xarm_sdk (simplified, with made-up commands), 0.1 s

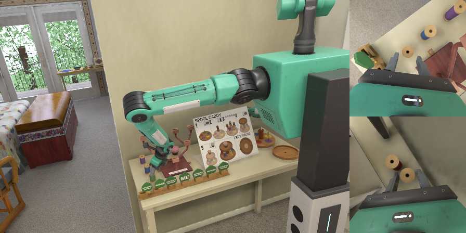R 670 41 33, 17 55 -82, 96 -28 1, 50. L 362 605 69, 28 32 -91, 77 -64 1, 50. Base. Camera -795 676 849, 91 -17 -38, -21 -97 -9
right.set_servo_cartesian([670.4, 40.9, 32.6, 179.3, -35.1, 73.9])
right.set_gripper_position(387)
left.set_servo_cartesian([362.3, 604.9, 69.1, 179.3, -24.9, 50.7])
left.set_gripper_position(389)
base.move(0.0, 0.0, 0.0)

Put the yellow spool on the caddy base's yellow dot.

right.set_servo_cartesian([670.7, 41.0, 32.4, 179.3, -35.2, 73.9])
right.set_gripper_position(108)
